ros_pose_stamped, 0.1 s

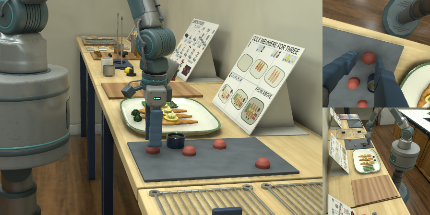R 346 -368 46, 1 9 -100, 13 99 9, 45. Base. Camera 9 -1530 430, 29 93 -25, 96 -29 3
pose: {position: {x: 0.3464, y: -0.3681, z: 0.0458}, orientation: {x: 0.065, y: 0.997, z: 0.045, w: 0.003}}
gripper: {position: 0.0453}
base: {forward: 0.0000, left: 0.0000, turn_left: 0.000}

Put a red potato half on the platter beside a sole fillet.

pose: {position: {x: 0.3466, y: -0.3677, z: 0.0297}, orientation: {x: 0.066, y: 0.997, z: 0.045, w: 0.004}}
base: {forward: 0.0000, left: 0.0001, turn_left: 0.000}
